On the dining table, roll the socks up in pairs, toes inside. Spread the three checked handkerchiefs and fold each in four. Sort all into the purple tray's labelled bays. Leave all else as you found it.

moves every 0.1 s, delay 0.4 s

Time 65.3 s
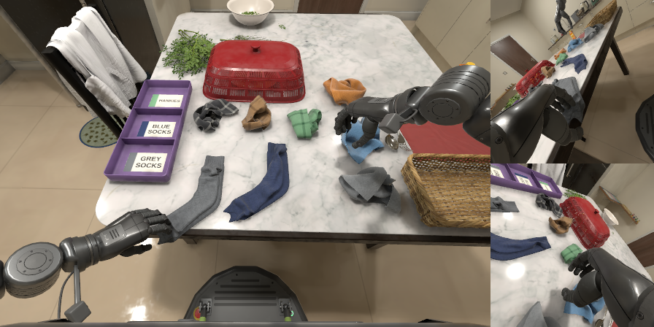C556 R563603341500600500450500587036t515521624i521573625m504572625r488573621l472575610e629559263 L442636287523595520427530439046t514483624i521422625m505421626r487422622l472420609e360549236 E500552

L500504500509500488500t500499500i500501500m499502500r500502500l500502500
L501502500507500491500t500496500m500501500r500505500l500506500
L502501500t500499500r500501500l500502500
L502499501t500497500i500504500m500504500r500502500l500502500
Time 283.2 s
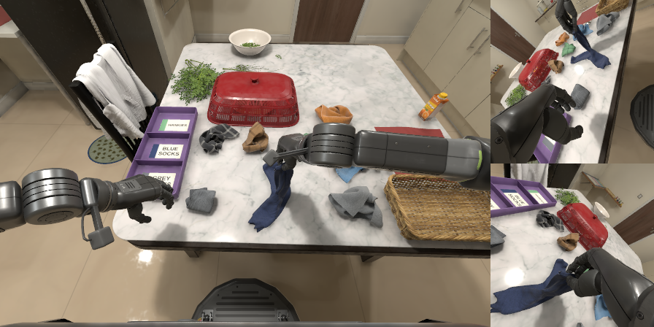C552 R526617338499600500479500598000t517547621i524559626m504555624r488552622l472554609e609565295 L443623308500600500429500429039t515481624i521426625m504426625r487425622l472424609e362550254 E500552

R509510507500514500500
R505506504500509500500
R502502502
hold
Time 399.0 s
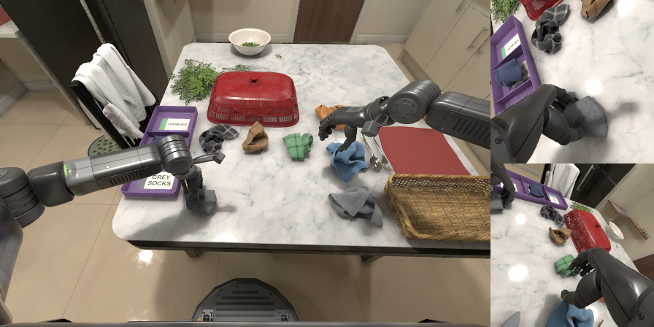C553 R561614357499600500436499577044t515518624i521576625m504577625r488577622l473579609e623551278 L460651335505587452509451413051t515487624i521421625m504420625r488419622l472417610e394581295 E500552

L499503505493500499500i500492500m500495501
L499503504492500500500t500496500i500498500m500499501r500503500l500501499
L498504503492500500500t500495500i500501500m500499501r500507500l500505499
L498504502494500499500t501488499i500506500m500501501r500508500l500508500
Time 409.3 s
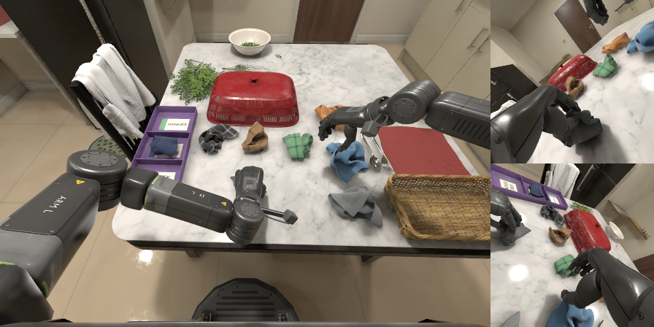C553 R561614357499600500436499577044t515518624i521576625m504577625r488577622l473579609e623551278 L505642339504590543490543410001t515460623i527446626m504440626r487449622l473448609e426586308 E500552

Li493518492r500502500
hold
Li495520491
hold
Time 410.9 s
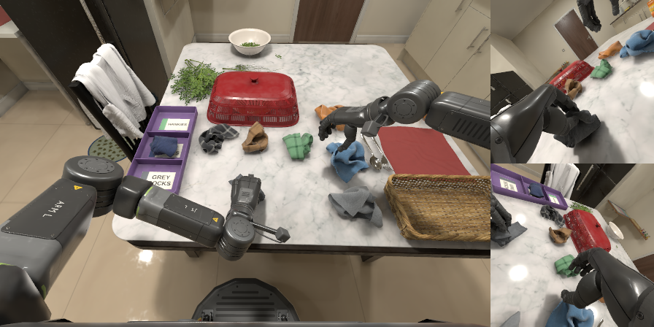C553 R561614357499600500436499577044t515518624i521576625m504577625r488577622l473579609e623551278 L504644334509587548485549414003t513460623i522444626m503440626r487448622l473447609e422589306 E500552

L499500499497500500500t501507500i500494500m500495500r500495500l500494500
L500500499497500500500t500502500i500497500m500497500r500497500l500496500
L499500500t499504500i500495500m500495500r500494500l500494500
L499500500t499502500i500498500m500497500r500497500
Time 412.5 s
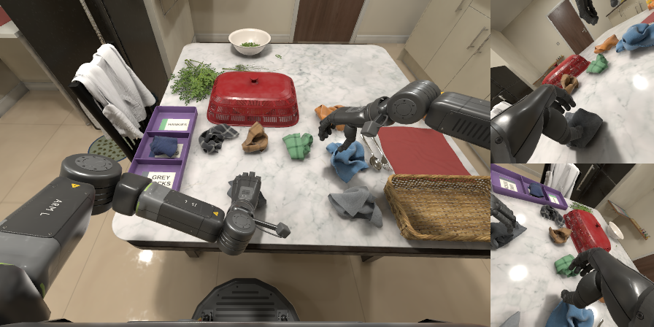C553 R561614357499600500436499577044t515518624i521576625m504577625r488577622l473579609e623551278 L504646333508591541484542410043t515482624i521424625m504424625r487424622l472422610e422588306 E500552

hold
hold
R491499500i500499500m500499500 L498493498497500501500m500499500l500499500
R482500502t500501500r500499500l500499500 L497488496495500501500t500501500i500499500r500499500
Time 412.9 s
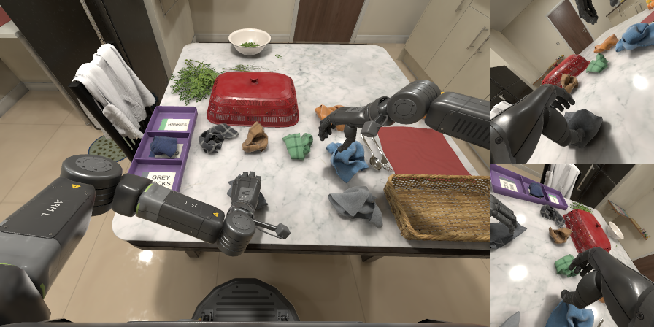C553 R561614357499600500436499577044t515518624i521576625m504577625r488577622l473579609e623551278 L504646333508591541484541410054t515488624i521419625m504419625r487418622l472416610e422588306 E500552

R478501503 L495485494494500502500m500499500
R479501502500500499500 L494486493493501502500t501500500i500500501m500501500r500500499l500501500e494487505
R482501501 L492485492493504502500i500501500m500501500e489483505
R483501500500499500500t500501500 L489485491494508502500t500498500i500502500m500502500r500502500e483481503
R484502500t500500501 L485486490494510503500t500495500i500502500m500501500l500501500e476479501
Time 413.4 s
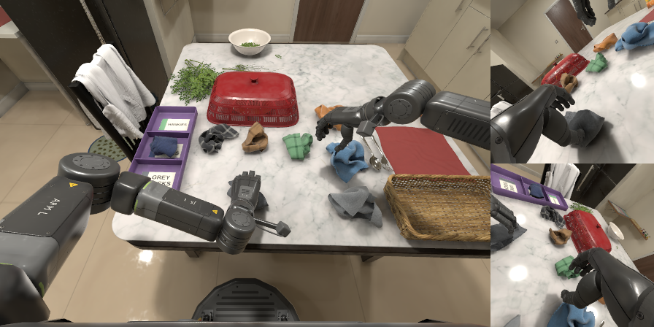C553 R558615358499600500436499577043t515518624i521576625m504576625r488577622l473579609e622551280 L504644332507592537484538409055t515488624i521418625m504418625r487418622l472415610e421587307 E500552

R484502500500499500500t500500501 L481486489494510503500t500498500i500502500m500502500r500502500e473478498
R485503500t500499500 L477486488494510502500t500497500i500502500l500502500e469476495
R485503500t500500499i500499500m500499500l500499500 L472486487494510502500t500493499i500505499m500503499r500502500l500502500
R486503500500499500500 L468486485494510503500t500499500i500501500m500501500
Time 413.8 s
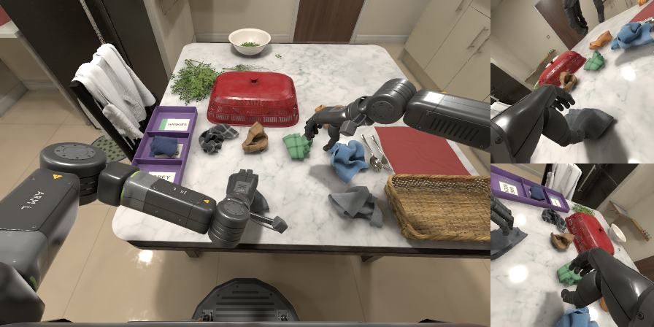C553 R550616359500600500436500577041t515519624i521575625m504576625r488576622l472578609e618552286 L500638328506596527475528407053t515487624i521419625m504419625r487419621l472416610e414578308 E500552

R486502500 L465486485494510503500t500495499i500503500m500502500r500502500l500502500
R487503500 L462486483494511503500t500502500i500500501e456468476
R488503500501499500500r500499500 L459487483493511503500t500501500i500501500m500502500r500502500
R490504500 L455487482493510503500t500498500i500501500m500501500r500502500l500502500
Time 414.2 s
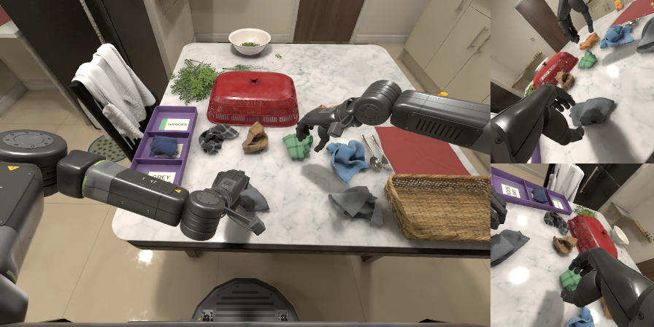C553 R544617359500600500435500576041t515519624i521575625m504575625r488576622l472577609e615553289 L490633323505598518461519410044t515481624i521423625m504422625r487421621l472419610e400568305 E500552

R490504500 L452487481494510503500t500492500i500504500m500501500r500503500l500503500
R491505499 L448486479494510503500t500499500i500501500r500502500
R493504499500499500500 L450487479494509502500t500495500i500504500m500503500
R496502499 L469491486496506501500t500504500i500499500m500502500
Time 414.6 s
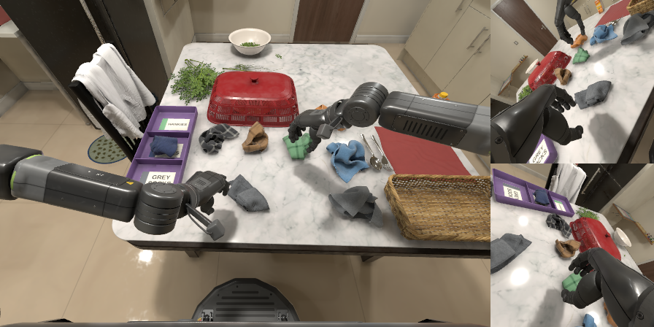C553 R539619360500600500434500575041t515519624i521575625m504575625r488575622l472577609e613554292 L474628316503600509447509416043t515482624i521424625m504423625r487423621l472420610e381556292 E500552

L489496494i500499500
L499499500
hold
hold
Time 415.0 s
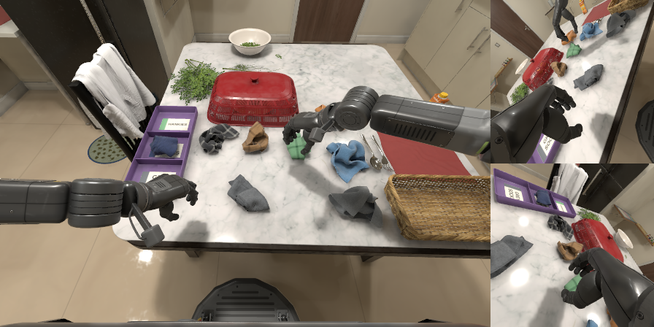C553 R536621360500600500433500575041t515519624i521575625m504575625r488575622l472577609e611555294 L454623309501600501437501423035t515477624i521427625m504426625r487425621l472423610e366548268 E500552

R500499499
hold
hold
R500499499
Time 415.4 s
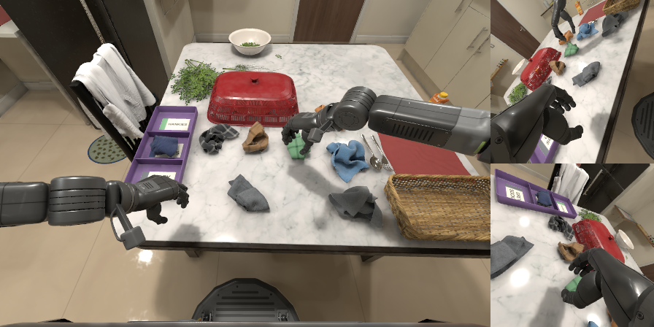C553 R536621360500600500433500574041t515519624i521575625m504575625r488575622l472577609e611555294 L453622308500600500435500424040t515481624i521426625m504426625r487425621l472423610e366548268 E500552

hold
R500499499
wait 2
R482501498t500502500i500499500m500499500
R464503496500501500500t500506500i500497500m500498500r500499500l500499500e480501518
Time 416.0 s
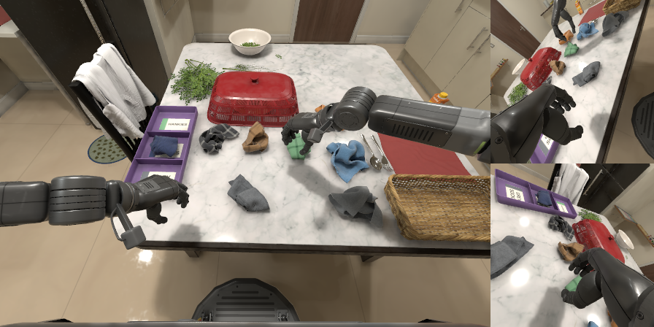C553 R536621360500600500433500574041t515519624i521575625m504575625r488575622l472577609e611555294 L453622308500600500435500424040t515481624i521426625m504426625r487425621l472423610e366548268 E500552

R455505495t500501500i500499500m500499500e474503522 Le499503499
R458506495t500505500i500497500m500498500e474505520
R462509494500501500500t500498500i500501500m500501500
R465509493i500501500m500500501r500499500l500499500
R467511492500501500500i500501500m500501500
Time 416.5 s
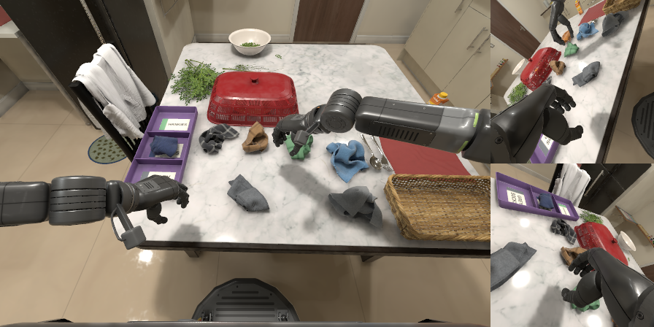C552 R526623359500600500434500575036t515522624i521573625m504573625r488575622l472577609e607556297 L453622308500600500435500424040t515481624i521426625m504426625r487425621l472423610e366548268 E500552

R470511492t500499500m500499500
R472513492500501500500
R475514492
R478515491501501500500t500504500i500498500m500499500e482511506
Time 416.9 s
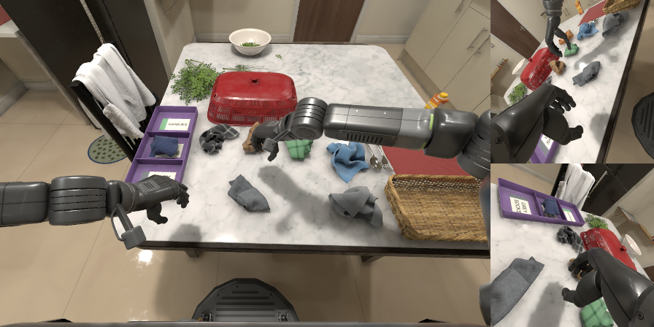C553 R509627356500600500435500576038t515521624i521573625m504573626r488574622l472576609e595560306 L453622308500600500435500424040t515481624i521426625m504426625r487425621l472423610e366548268 E500552

R481515491t500501500i500499500r500499500l500499500
R484516490t500503500i500498500m500498500
R486518490t500501500m500499500r500498500l500498500
R489521489t500503500i500498500m500499500
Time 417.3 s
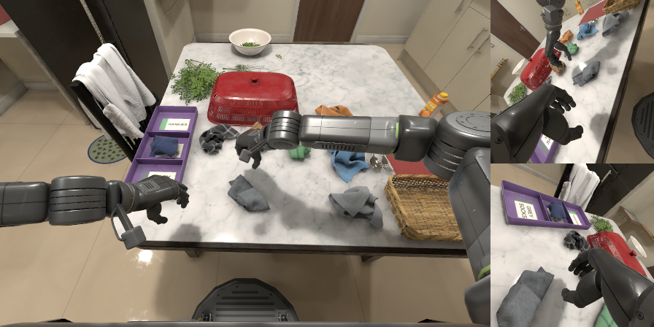C553 R499632354500600500436501576037t515520624i521573625m504573625r488573622l472575609e588564309 L453622308500600500435500424040t515481624i521426625m504426625r487425621l472423610e366548268 E500552

R491522489t500499500i501500500
R495514492t500499500i500501500
R499505496i500501500
hold
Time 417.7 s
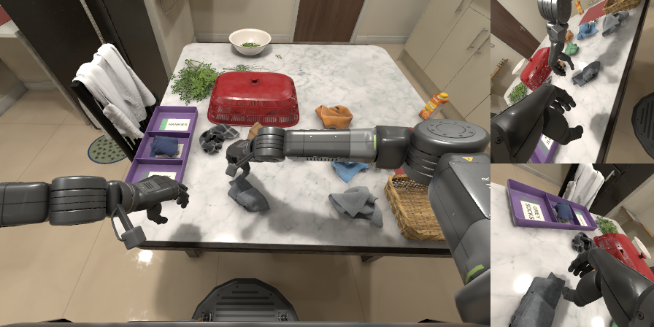C552 R492641350501600500436500577032t515524624i521570625m504571625r488572622l472574609e581571310 L453623308500600500435500424040t515481624i521426625m504426625r487425621l472423610e366548268 E500552

hold
hold
hold
hold
R502499500
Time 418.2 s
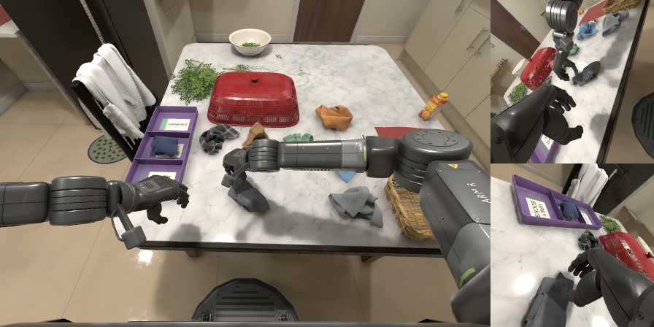C552 R490645348501600500436500577033t515523624i521571625m504571625r488571622l472573609e580575309 L453623308500600500435500424040t515481624i521426625m504426625r487425621l472423610e366548268 E500552

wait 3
R501504499
R501509499
R501512498
R502511498499501501500e499504499
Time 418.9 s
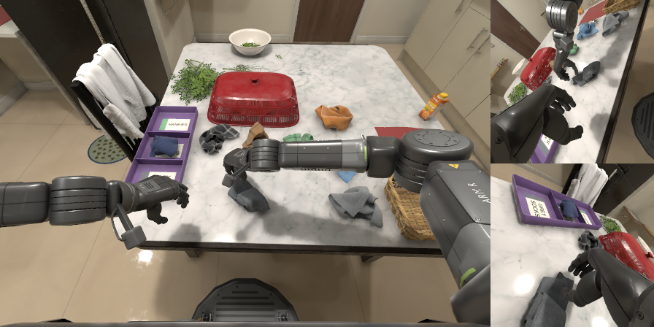C552 R491645348501600500436500577033t515523624i521571625m504571625r488571622l472573609e580575309 L453623308500600500435500424040t515481624i521426625m504426625r487425621l472423610e366548268 E500552

R502511498
R502511498
R501511498
R501510498
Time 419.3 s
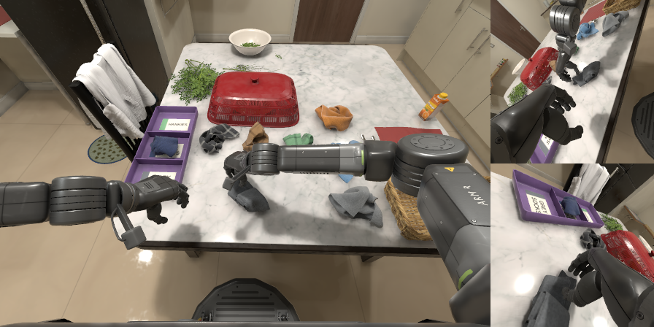C552 R491649347500600500436500577033t515523624i521571625m504571625r488571622l472573609e580577309 L453623308500600500436500424040t515481624i521426625m504426625r487425621l472423610e366548268 E500552

R501506499
R501502499
hold
hold
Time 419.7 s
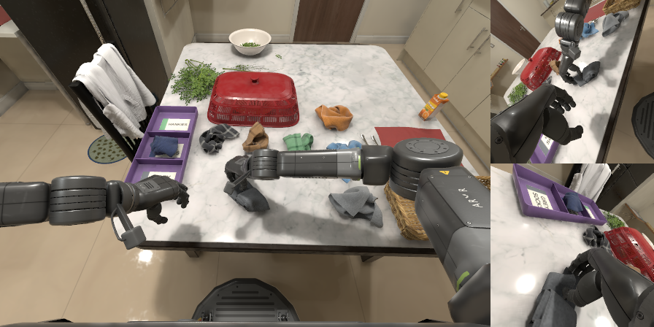C553 R491654347500600499437500577033t515523624i521571625m504571625r488571622l472573609e579579308 L453623308500600500435500424040t515481624i521426625m504426625r487425621l472423610e366548268 E500552

Rr500496500l500496500
R501501500t501507499i500496499m500498499r500494500l500494500
Rt500501500i500499500m500499500r500498500l500498500
R501502499t500507499i500496500m500498500r500497500l500497500
Rt500499501i500500501r500503500l500502500
Rt500502500i500499500r500498500l500498500
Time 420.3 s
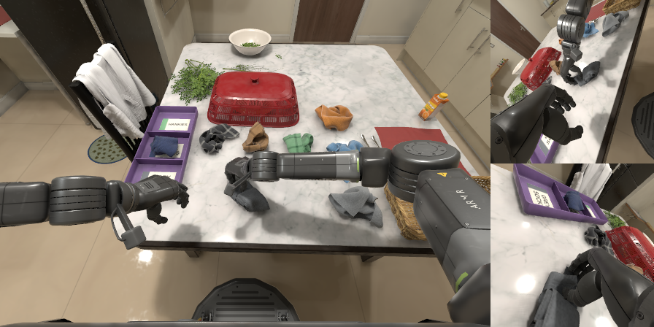C552 R491655347500600499437500577032t515523624i521571625m504571625r488569622l472571609e579580308 L453623308500600500435500424040t515481624i521426625m504426625r487425621l472423610e366548268 E500552

Rt501507499i500497499m500498499r500497500l500497500
Rt501508499i500496499m500497500
Rt501511498i500495499m500497500
Rm500497499r500498500l501498500
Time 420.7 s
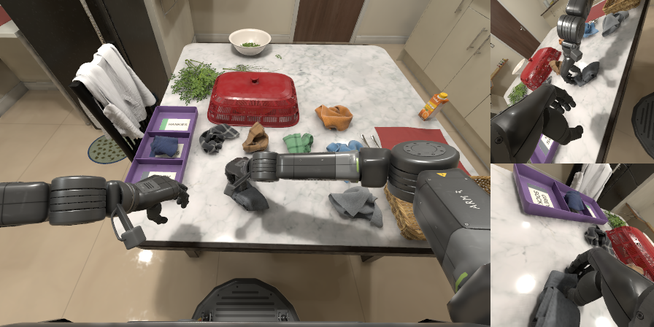C552 R491655347500600499436500577027t515526624i521568626m504569625r488568622l472569609e579580308 L453622308500600500435500424040t515481624i521426625m504426625r487425621l472423610e366548268 E500552

Rt501509497i500495499m500496499r500497500l501497500
Rt501508498i500495499m500496499
R501501500t500505499r500498500l500498500
R501501500t500501500i500498500m500499500r500498500l500498500
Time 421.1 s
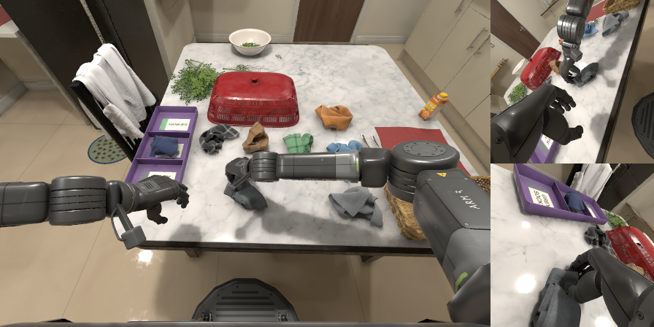C552 R491655347500600499436500577015t516535623i521564624m504566625r488564622l472566609e579580308 L453623308500600500435500424040t515481624i521426625m504426625r487425621l472423610e366548268 E500552

Rt500498501i500499501r500498500l500498500
R501502500t499496502i500500501m500500501r500498500l500498500
Rt500498501i500499500m500499501
R502502499r500498500l500498500
Rt500503500i500498500m500498500
Rt500506498i500496499m500497499
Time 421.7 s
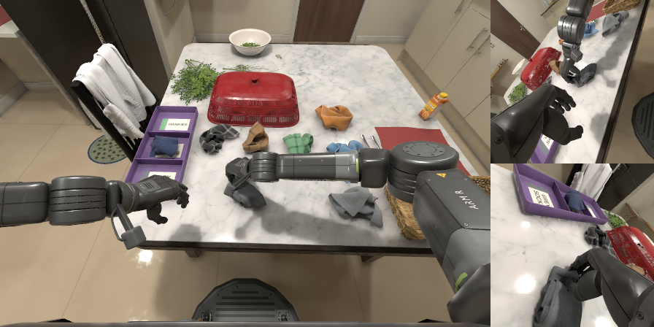C552 R491655347500600500436500577007t516539622i521560625m504562624r488559622l473561609e578580308 L453622308500600500435500424040t515481624i521426625m504426625r487425621l472423610e366548268 E500552

Rt501513495i499492497m500495498r500499500l500499500
Rt502517493i499489496m500494498r500498500l500498500
Rt502521490i499487495m500494498
Rt503522490i499486495m500494498
Rt503522489i499485494
Rt503522489i500484494m501493497r500499500l500499500
Rt503523489
hold
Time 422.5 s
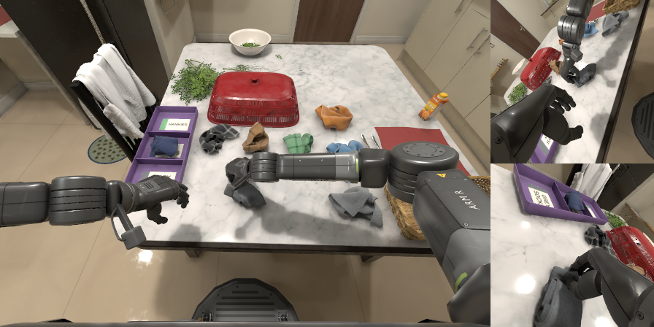C552 R491655347500600500436500577001t515543622i520559625m504558624r488555622l472557609e579580308 L453623308500600500435500424040t515481624i521426625m504426625r487425621l472423610e366548268 E500552

Rt503523489r500499500l500499500
Ri498483494m500492498
Rm500492497
Rr500499500l500499500
R501498500500500500500t503524488i499482493m501492497r500498500
R502492500i500482493l500499500
R502485500
R502478498500499500500t504525488m500491496l500499500
R502475497
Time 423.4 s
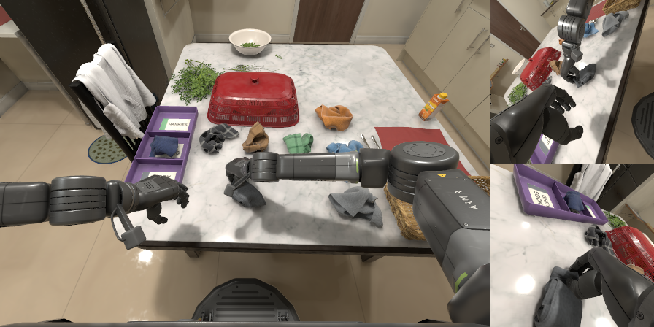C552 R491655347499600500436500577000t515543622i520559625m504557625r488553622l472555609e579580308 L453622308500600500435500424040t515481624i521426625m504426625r487425621l472423610e366548268 E500552

R502474497
R502474497500500499500i497481492r500499500
R503473497500501499500t502525487l500499500e505483504
R504472496500503500500e506483503
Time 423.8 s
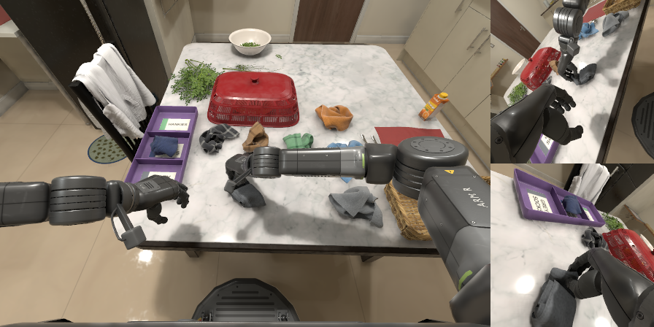C553 R491648346500600500436500577000t517543622i522559626m504556625r488552622l472554609e581576308 L453622308500600500435500424040t515481624i521426625m504426625r487425621l472423610e366548268 E500552

R505472495500504500500
R506472494500504500500
R507472492500503500500
R507471492500503500500
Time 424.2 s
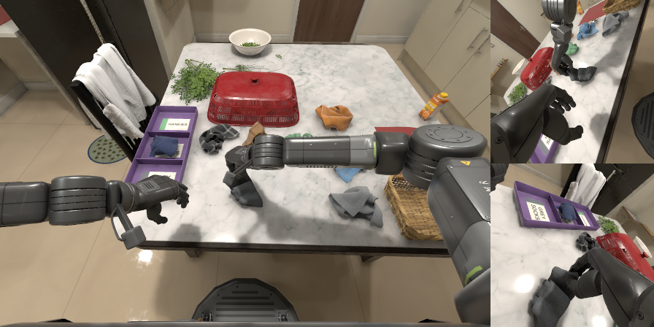C553 R492638345500600500437500577000t515543622i518559626m504556625r488551622l472553609e583572309 L453622308500600500435500424040t515481624i521426625m504426625r487425621l472423610e366548268 E500552

R508471491500504500500
R507473491500504500500e507484500
R507474490500504500500
R508474489499505500500
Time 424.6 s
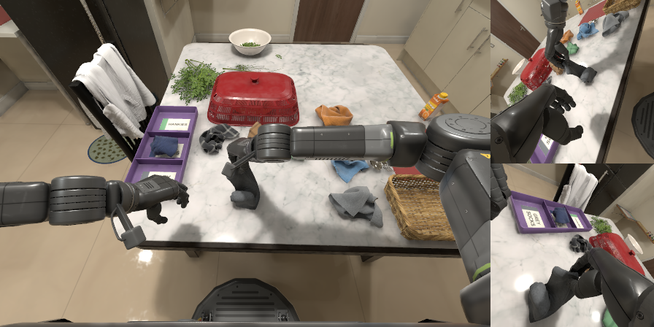C553 R494627343500600500441500581000t515543622i518559626m504556625r488551622l472553609e586566309 L453622308500600500435500424040t515481624i521426625m504426625r487425621l472423610e366548268 E500552

R508474487499505500500
R508475487500505500500
R508476486500506500500
R509475485500506500500
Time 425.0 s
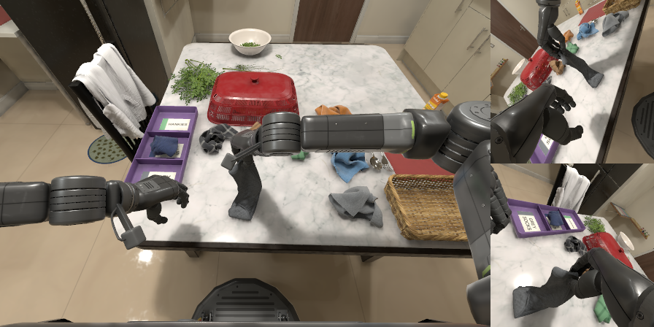C553 R497615339500600500447500585000t515543622i518559626m504556625r488551622l472553609e590559309 L453622308500600500435500424040t515481624i521426625m504426625r487425621l472423610e366548268 E500552

R509475484500505500500
R509476484500505500500e505483498
R509475484500506499500
R509475484499507499500
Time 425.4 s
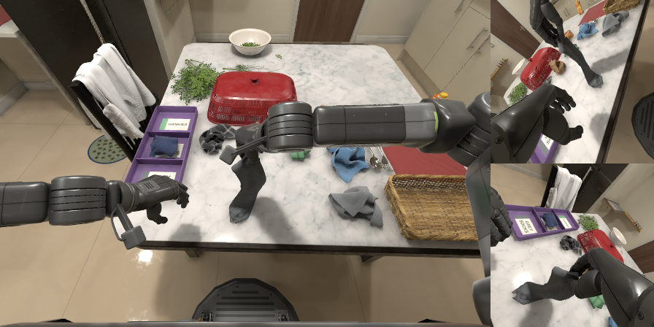C553 R500606334500600500453500588000t515543622i518559626m504556625r488551622l472553609e591556308 L453622308500600500435500424040t515481624i521426625m504426625r487425621l472423610e366548268 E500552

R510475483499507500500
R510476483500507500500
R510475482500507500500
R510477482500507500500
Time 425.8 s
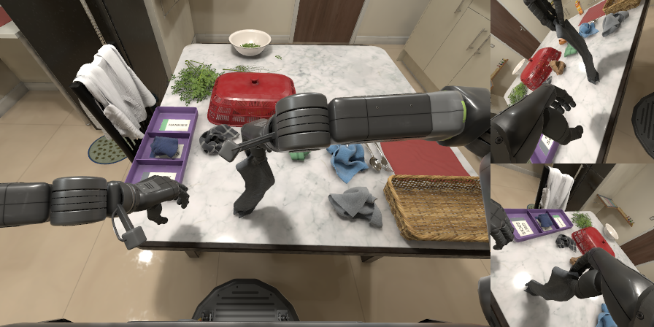C552 R503596328500600500460500592000t515543622i518559626m504556625r488551622l472553609e593550308 L453623308500600500435500424040t515481624i521426625m504426625r487425621l472423610e366549268 E500552

R507485488
hold
hold
R501499501
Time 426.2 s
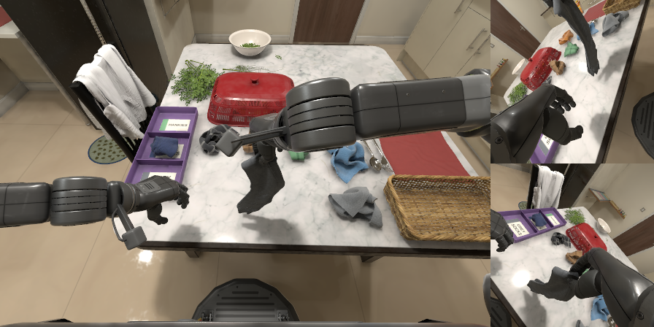C552 R507587321500600500470500595000t515543622i518559626m504556625r488551622l472553609e594544307 L453623308500600500435500424040t515481624i521426625m504426625r487425621l472423610e366549268 E500552

hold
R501499500500501500500
hold
hold
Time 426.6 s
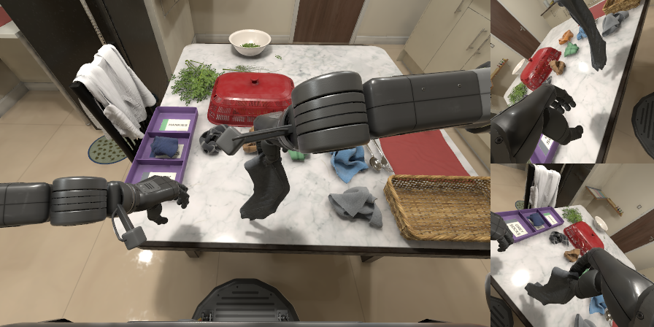C552 R508584319500600500472500596000t514543622i518559626m504556625r488551622l472553609e594541307 L453623308500600500435500424040t515481624i521426625m504426625r487425621l472423610e366549268 E500552

hold
hold
hold
hold
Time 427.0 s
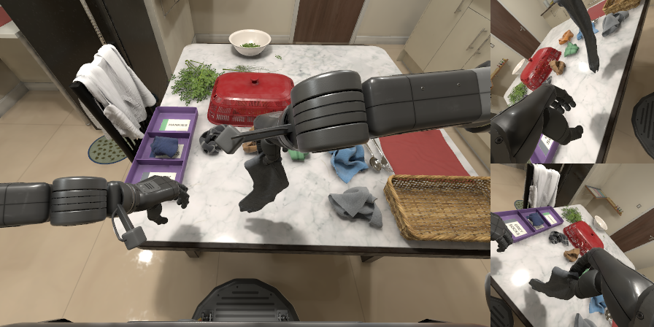C552 R508584319500600500473500596000t514543622i518559626m504556625r488551622l472553609e594541307 L453623308500600500435500424040t515481624i521426625m504426625r487425621l472423610e366549268 E500552

hold
hold
hold
hold
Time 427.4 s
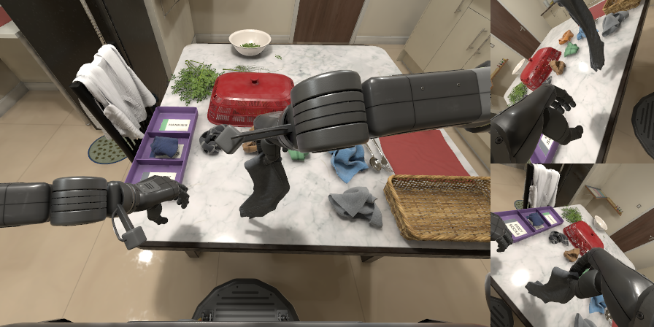C552 R508584319500600500473500596000t514543622i518559626m504556625r488551622l472553609e594541307 L453623308500600500435500424040t515481624i521426625m504426625r487425621l472423610e366549268 E500552

hold
hold
hold
hold
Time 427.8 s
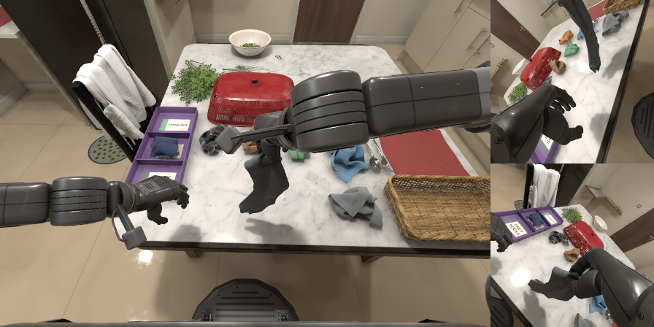C552 R508584319500600500473500596000t514543622i518559626m504556625r488551622l472553609e594541307 L453623308500600500435500424040t515481624i521426625m504426625r487425621l472423610e366549268 E500552

hold
hold
hold
hold
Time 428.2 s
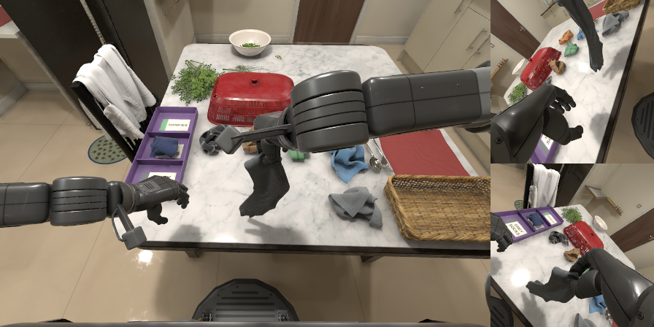C552 R508584319500600500473500596000t514543622i518559626m504556625r488551622l472553609e594541307 L453623308500600500435500424040t515481624i521426625m504426625r487425621l472423610e366549268 E500552

hold
hold
hold
hold
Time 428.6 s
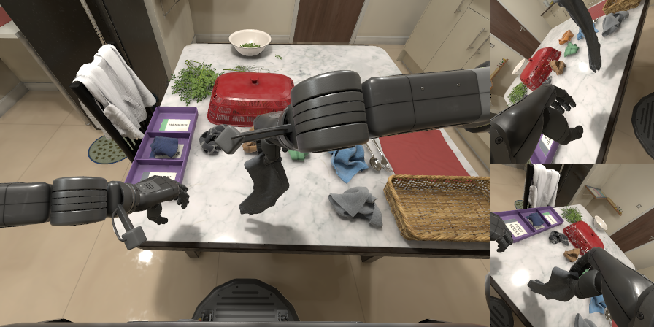C552 R508584319500600500473500596000t514543622i518559626m504556625r488551622l472553609e594541307 L453623308500600500435500424040t515481624i521426625m504426625r487425621l472423610e366549268 E500552

hold
hold
hold
hold
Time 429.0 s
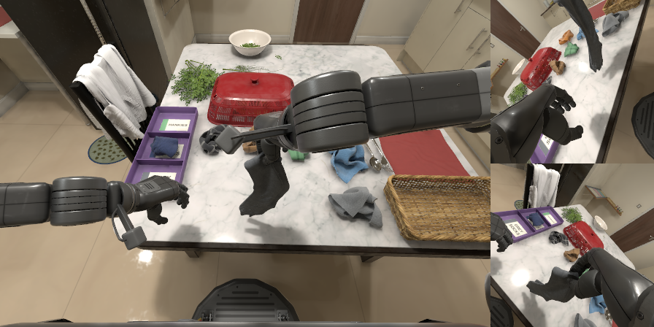C552 R508584319500600500473500596000t514543622i518559626m504556625r488551622l472553609e594541307 L453623308500600500435500424040t515481624i521426625m504426625r487425621l472423610e366549268 E500552

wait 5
R506501500
R511504500500499500500
R513506500
R513506500500499500500
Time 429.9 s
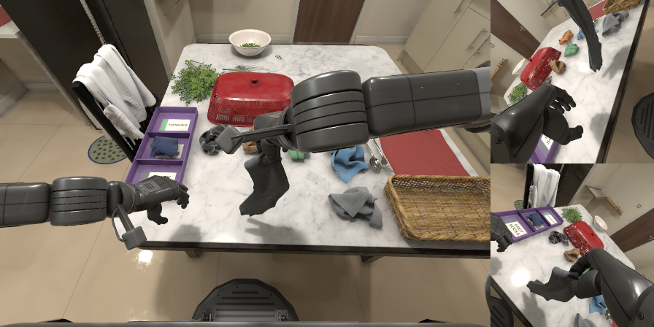C552 R508584319500600500473500596000t514543622i518559626m504556625r488551622l472553609e594541307 L453623308500600500435500424040t515481624i521426625m504426625r487425621l472423610e366549268 E500552

R511507501500499500500
R510508501
R508508501500499500500
R507508501
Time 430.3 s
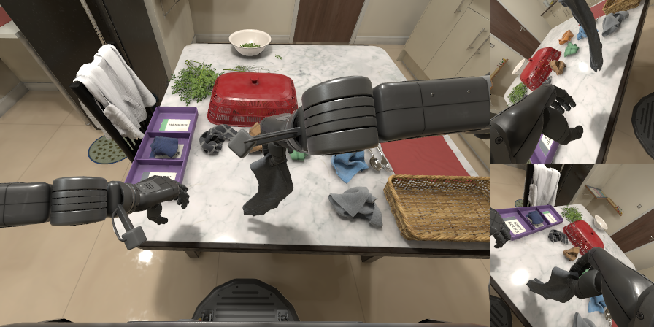C552 R512586319500600500472500596000t514543622i518559626m504556625r488551622l472553609e599543304 L453623308500600500435500424040t515481624i521426625m504426625r487425621l472423610e366549268 E500552

R506508501
R506509501e505502496
R505510500
R504510500
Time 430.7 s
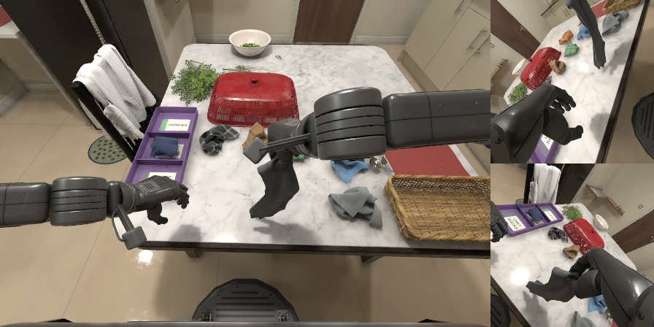C552 R516590320500600500470500595000t515543622i518559626m504556625r488551622l472553609e603546302 L453623308500600500435500424040t515481624i521426625m504426625r487425621l472423610e366549268 E500552

R503510501
R503510501
R503510501
R503509501
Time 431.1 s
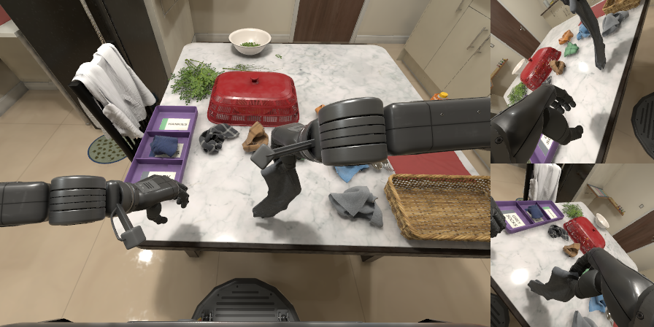C553 R517593320500600500470500595000t515543622i518559626m504556625r488551622l472553609e604546300 L453622308500600500436500424040t515481624i521426625m504426625r487425621l472423610e366548268 E500552

R503508501
R503508501
R502507502
R501506502
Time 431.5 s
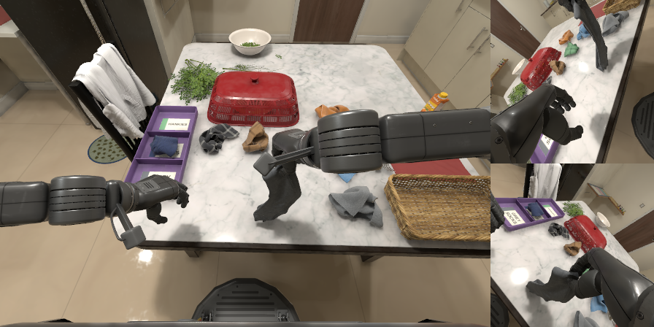C553 R518597320500600500470500595000t515543622i518559626m504556625r488551622l472553609e605549300 L453622308500600500435500424040t515481624i521426625m504426625r487425621l472423610e366548268 E500552

R501504501
hold
hold
hold
